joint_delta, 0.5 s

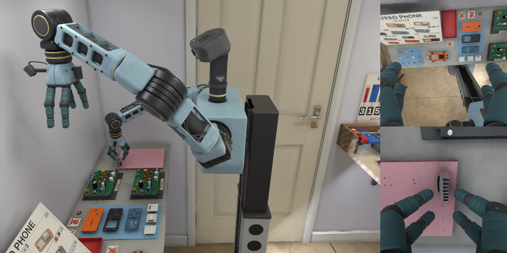R joints 80 46 -100 78 77 -77 31, 539 -328 46, 1 -19 -98, 100 7 0, 27, tips 18 -21 131, 19 22 131, -19 21 131, -19 -21 131. L joints 154 33 -130 62 -47 115 -70, 454 296 534, 0 0 -100, 0 -100 0, 112, tips 19 66 131, 19 -66 131, -19 -66 131, -19 66 131. Torso joints 774. Base. Camera 103 998 813, 4 -91 -41, -100 -5 0

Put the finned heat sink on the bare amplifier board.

R489492497490492511502499i500500500m500499500r500500500 B500500500
